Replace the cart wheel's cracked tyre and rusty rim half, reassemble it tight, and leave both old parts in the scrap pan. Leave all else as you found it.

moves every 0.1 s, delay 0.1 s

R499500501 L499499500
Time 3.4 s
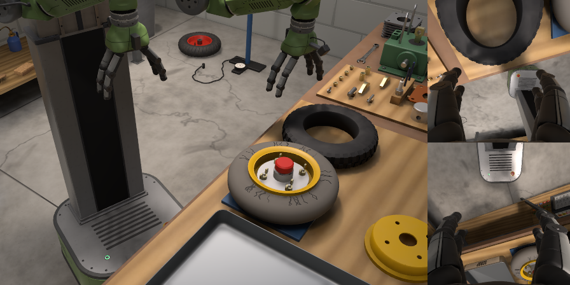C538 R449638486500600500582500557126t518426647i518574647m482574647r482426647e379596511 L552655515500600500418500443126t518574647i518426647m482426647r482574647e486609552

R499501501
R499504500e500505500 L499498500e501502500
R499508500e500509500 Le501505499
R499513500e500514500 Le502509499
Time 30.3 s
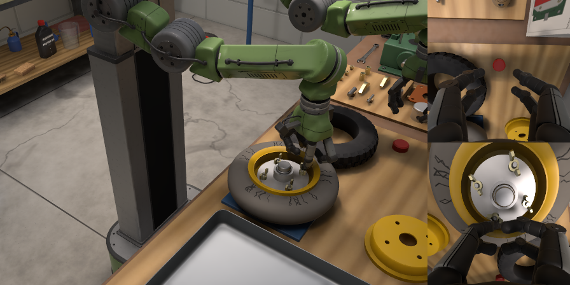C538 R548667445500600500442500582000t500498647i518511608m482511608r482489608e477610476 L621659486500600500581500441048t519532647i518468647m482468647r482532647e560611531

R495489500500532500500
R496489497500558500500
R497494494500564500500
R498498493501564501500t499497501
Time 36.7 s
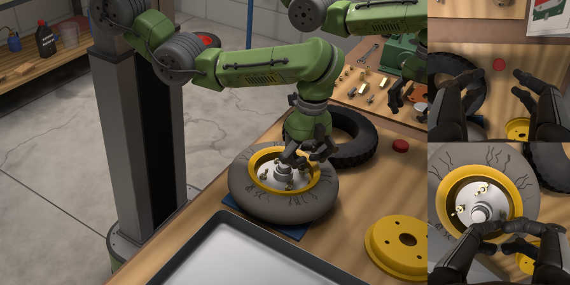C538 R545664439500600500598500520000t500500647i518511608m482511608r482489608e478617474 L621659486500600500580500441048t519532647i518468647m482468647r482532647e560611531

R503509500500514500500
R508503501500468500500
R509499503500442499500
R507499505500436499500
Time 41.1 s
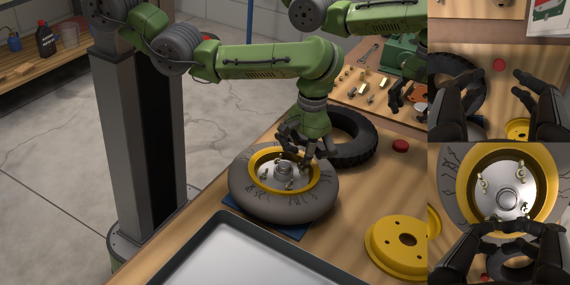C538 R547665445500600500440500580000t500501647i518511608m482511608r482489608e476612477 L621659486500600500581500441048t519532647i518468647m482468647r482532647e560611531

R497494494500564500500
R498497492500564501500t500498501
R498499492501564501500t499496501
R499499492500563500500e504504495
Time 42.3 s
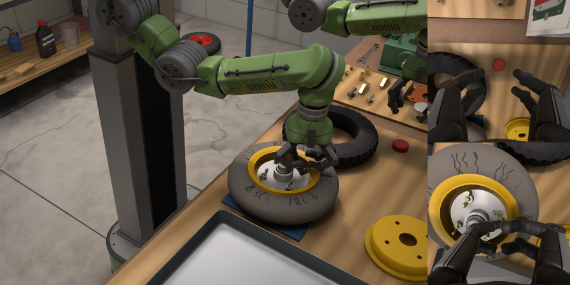C538 R547667439500600500600500497000t500500647i518511608m482511608r482489608e479621473 L621659485500600500581500441048t519532647i518468647m482468647r482532647e560611531

R507499505500437499500
R506499508500436499500
R504499510500436500500
R501499512500436500500t501503499
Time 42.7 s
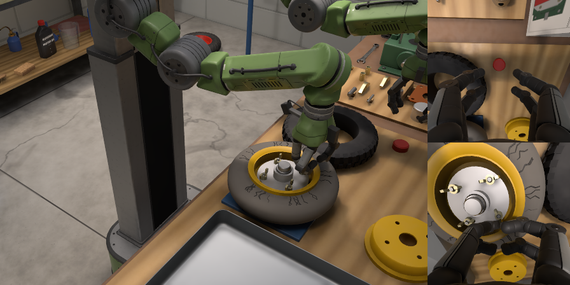C538 R550667440500600500566500575000t500498647i518511608m482511608r482489608e481618473 L621659485500600500580500441048t519532647i518468647m482468647r482532647e560611531

R498499512500437499500t501504499e496490505 Le501499499
R494500511500436499500
R491500510500437500500t501505499
R489500507500437500500
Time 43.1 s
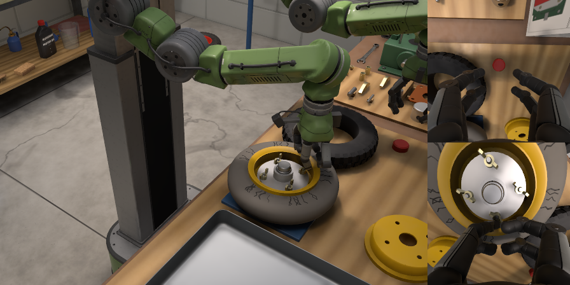C538 R550667444500600500482500598000t499498647i518511608m482511608r482489608e479615475 L621659486500600500580500441048t519532647i518468647m482468647r482532647e560611531

R489499504500445500500t502506498
R491494502500486500500
R495489500500532501500
R497489496500558501500t502506498
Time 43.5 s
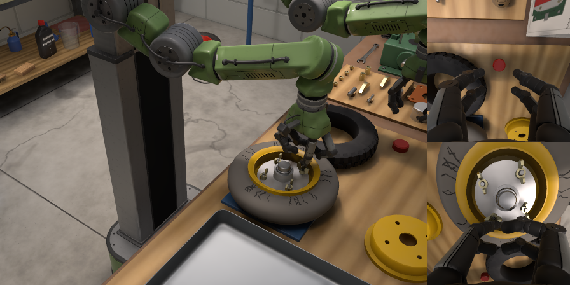C538 R547665446500600500441500580000t500500647i518511608m482511608r482489608e476613477 L621659486500600500581500441048t519532647i518468647m482468647r482532647e560611531

R498493494500564500500
R498498493500564500500t499498501
R498499492500563500500t499496501
R498499492501564500500
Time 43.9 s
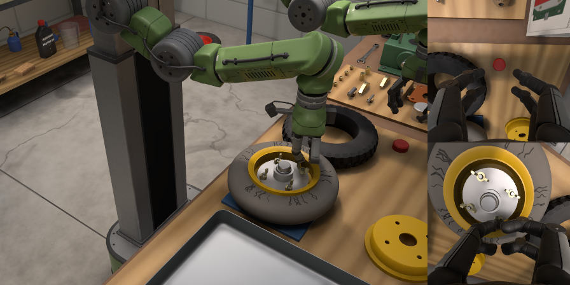C538 R546663443500600500525500597000t501503646i518511608m482511608r482489608e477616476 L621659486500600500580500441048t519532647i518468647m482468647r482532647e560611531

R498499493501564500500
R498500493500563501500
R497503493500563501500e503505496
R498508495500563500500
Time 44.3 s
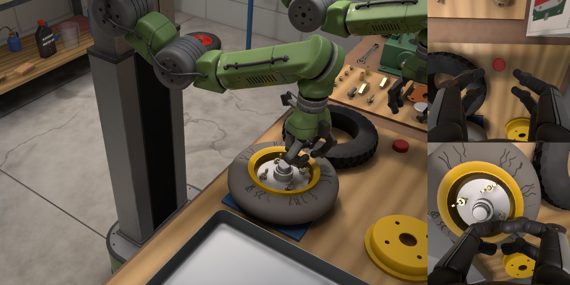C538 R546663440500600500591500541000t500500647i518511608m482511608r482489608e479619474 L621659486500600500580500441048t519532647i518468647m482468647r482532647e560611531

R499511499500556500500
R503508500500517500500
R507503500500474500500
R508500502500449499500
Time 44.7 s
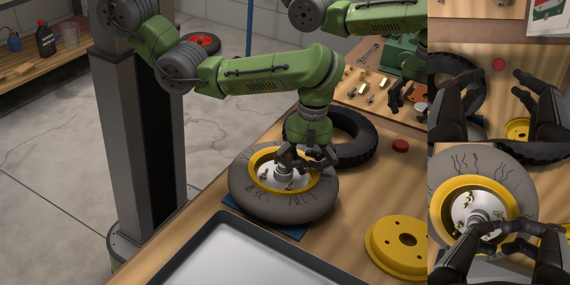C538 R546667439500600501600500494000t500500647i518511608m482511608r482489608e479622473 L621659486500600500581500441048t519532647i518468647m482468647r482532647e560611531

R507499504500444499500
R505499507500444499500
R504499509500443500500
R502499510500443500500t500503499
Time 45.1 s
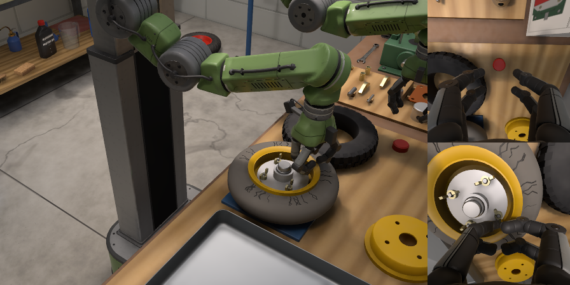C538 R549667440500600500575500566000t500497647i518511608m482511608r482489608e481619473 L621659485500600500580500441048t519532647i518468647m482468647r482532647e560611531

R500499511500444499500t501504499
R497500511500444499500t501505499
R495500510500447500500t501506498
R495500507500465500500
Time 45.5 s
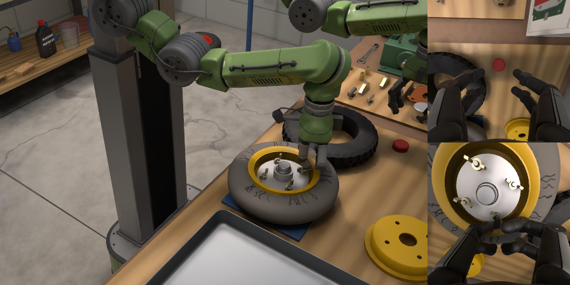C538 R550667443500600500506500600000t499498648i518511608m482511608r482489608e480617475 L621659485500600500580500441048t519532647i518468647m482468647r482532647e560611531

Rt502506498
Rt501500500
Rt500498501
hold
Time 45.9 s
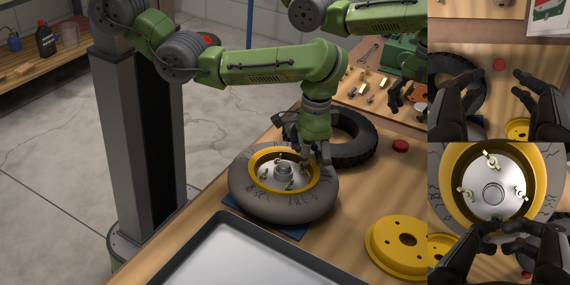C538 R549667444500600500484500599000t501503646i518511608m482511608r482489608e479617475 L621659486500600500581500441048t519532647i518468647m482468647r482532647e560611531

Rt499498501
R499499500500501500500t499497501
R500499499500507500500
R500498499500513500500
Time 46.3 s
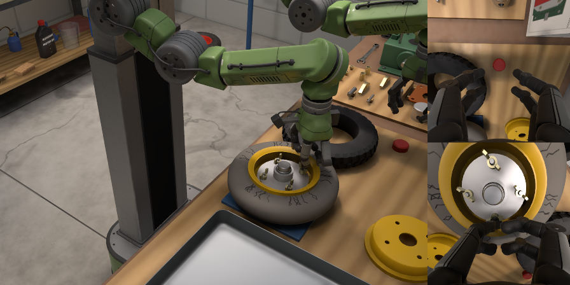C538 R549667444500600500486500599000t500501647i518511608m482511608r482489608e479616475 L621659486500600500581500441048t519532647i518468647m482468647r482532647e560611531

R499490499500511500500
R497482501
R486482508t501501500
R474489516
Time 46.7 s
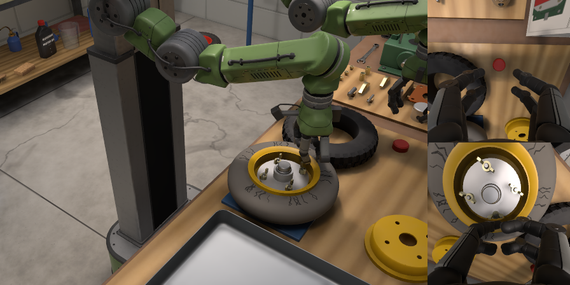C538 R549662444500600500498500600000t500499647i518511608m482511608r482489608e479616475 L621659485500600500580500441048t519532647i518468647m482468647r482532647e560611531

R469495518e473499513
R473499515
R484509509
R493518504
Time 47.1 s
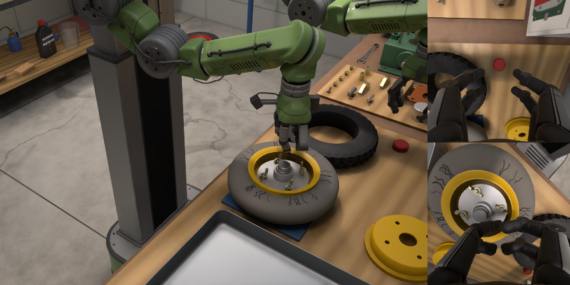C538 R538661450501600500498500600000t501500647i518511608m482511608r482489608e469615480 L621659486500600500580500441048t519532647i518468647m482468647r482532647e560610531

R499519501
R500514501500496500500
R499506504500476500500
R496501508500455500500
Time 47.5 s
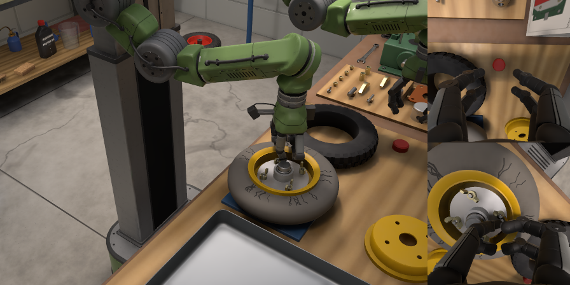C538 R538668451500600500493500600000t501500647i518511608m482511608r482489608e467618481 L621659485500600500580500441048t519532647i518468647m482468647r482532647e560610531

R494499510500444499500
R493500508500442499500
R491500506500442500500t500503498
R490500503500442500500t500504498
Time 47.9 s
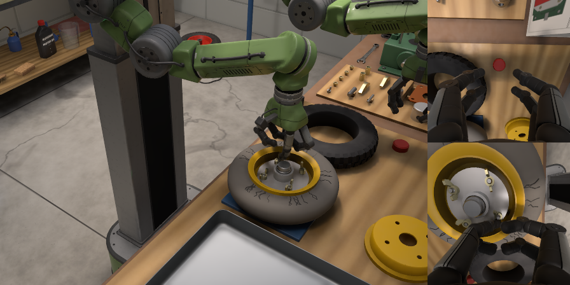C538 R536667454500600500425500566000t500496648i518511608m482511608r482489608e465616482 L621659486500600500581500441048t519532647i518468647m482468647r482532647e559610531

R489500501500442500500t500506498
R489501499500442500500t501507497
R489501496500441500500t501508497e495488501 Le501500499
R490501494500441500500t501508497
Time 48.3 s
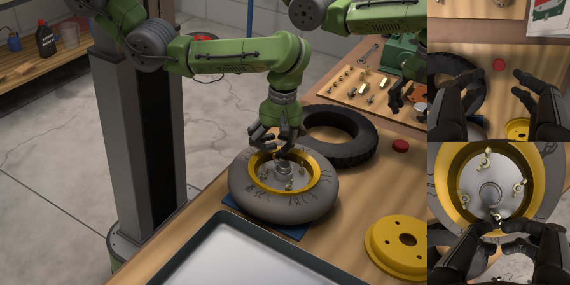C538 R533667454500600500401500490000t499496648i518511608m482511608r482489608e462613483 L621659486500600500581500441048t519532647i518468647m482468647r482532647e560610531

R493500491500441500500t501508497
R496498491500449500500t501508497
R498493493500487500500e503501498
R499489496499528500500t502506498
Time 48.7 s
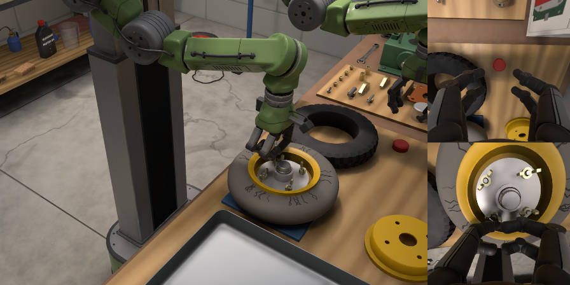C538 R530667452499600501433500426000t500502646i518511608m482511608r482489608e461609484 L621659486500600500581500441048t519532647i518468647m482468647r482532647e560611531

R502490498499551500500
R505493500500556500500t501498501
R506497500500556500500t499495502
R506499500500556500500t499495502e508504497
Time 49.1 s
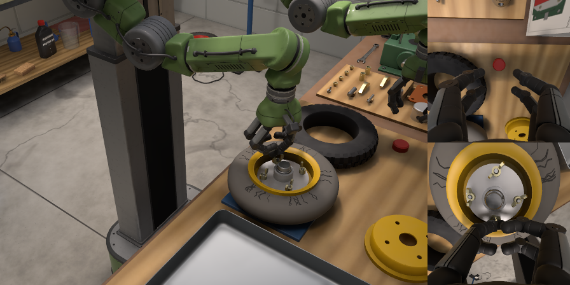C538 R532664451500600500401500484000t501505645i518511608m482511608r482489608e462611483 L621659485500600500580500441048t519532647i518468647m482468647r482532647e560612531

R505500500500556500500e508505497 Le501497500
R505500499500557500500
R505499499500556500500
R505500500500556500500
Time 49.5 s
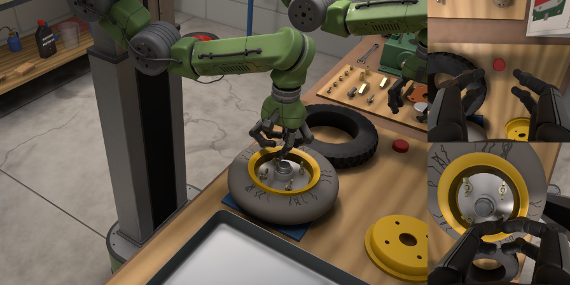C538 R535664450500600500420500560000t500501647i518511608m482511608r482489608e464614482 L621659486500600500581500441048t519532647i518468647m482468647r482532647e560611531

R506500499500556501500
R505502499500556501500
R503506499500556500500
R500511501500548500500
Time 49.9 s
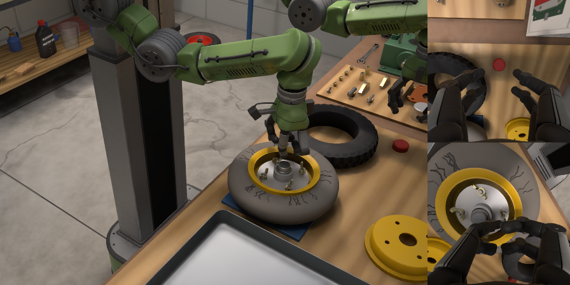C538 R537665450499600500486500599000t500501647i518511608m482511608r482489608e468618480 L621659486500600500581500441048t519532647i518468647m482468647r482532647e560611531

R499508505500509500500
R499503509500466499500
R497500511500442499500
R494500510500437500500
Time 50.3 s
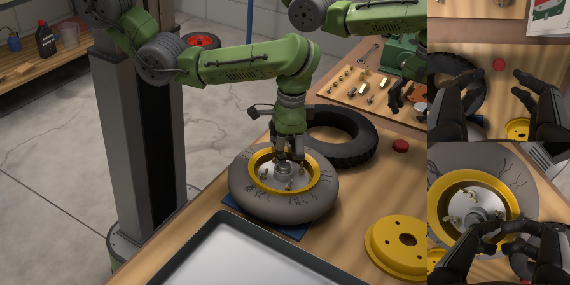C538 R537667452500600500482500598000t500499647i518511608m482511608r482489608e467620481 L621659485500600500580500441048t519532647i518468647m482468647r482532647e560611531

R491500508500436500500
R490500506500436500500
R488501503500436500500t501505498
R488501500500436500500
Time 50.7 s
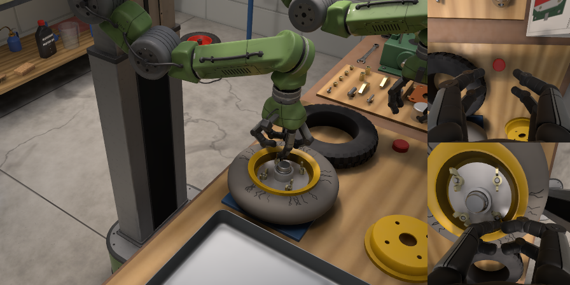C538 R535667454500600500412500548000t499496648i518511608m482511608r482489608e464617483 L621659486500600500581500441048t519532647i518468647m482468647r482532647e560611531

R488501497500436500500t501507497
R490501494500436500500
R492500491500436500500t501507497
R495499490500445500500t502507497
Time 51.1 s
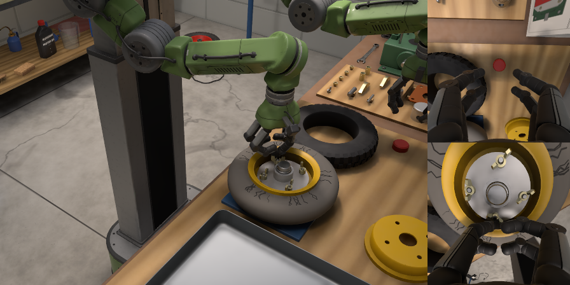C538 R531668453500600500408500461000t500498647i518511608m482511608r482489608e461614484 L621659486500600500581500441048t519532647i518468647m482468647r482532647e560611531

R497493492500486500500t502507498
R499488496500532500500
R503489498499558500500e505501498
R505494499500564501500t500501500e508502497
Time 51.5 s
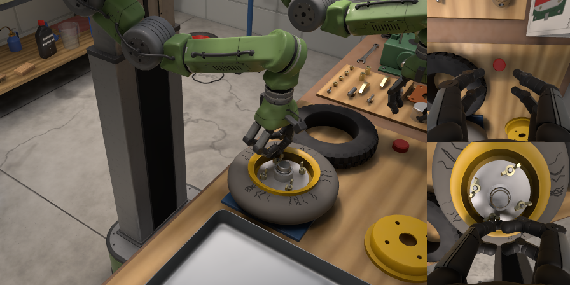C538 R531665451500600501409500459000t501504645i518511608m482511608r482489608e461612483 L621659486500600500580500441048t519532647i518468647m482468647r482532647e560611531

R507497499500564501500t499496501
R507499500500559500500
R504499500500539500500t499496501
R501499500500516500500
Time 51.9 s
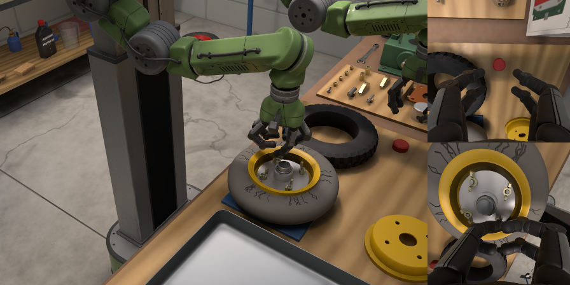C538 R534664451500600500409500541000t501501646i518511608m482511608r482489608e464614482 L621659485500600500580500441048t519532647i518468647m482468647r482532647e560611531

R499499500
hold
R499500501500504500500
R502500500500524500500
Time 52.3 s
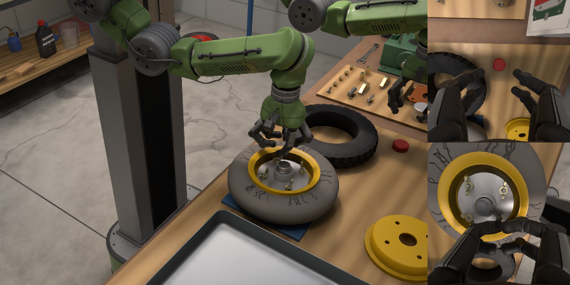C538 R534664450500600500412500547000t500500646i518511608m482511608r482489608e464615482 L621659486500600500580500441048t519532647i518468647m482468647r482532647e560611531

R506500500500547500500
R507501499500560500500
R507502499500564500500
R504507499500564501500
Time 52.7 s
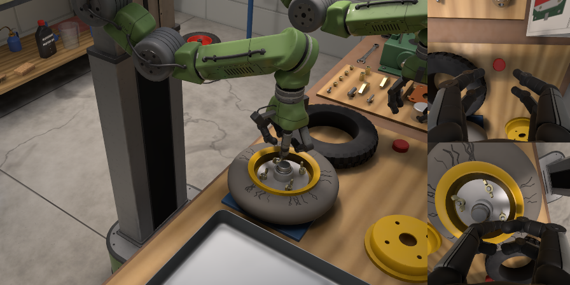C538 R536664450500600500458500591000t500500646i518511608m482511608r482489608e467617481 L621659486500600500581500441048t519532647i518468647m482468647r482532647e560611531

R501511501500556501500
R499509505500514500500
R498503509500468499500
R496499511500442499500
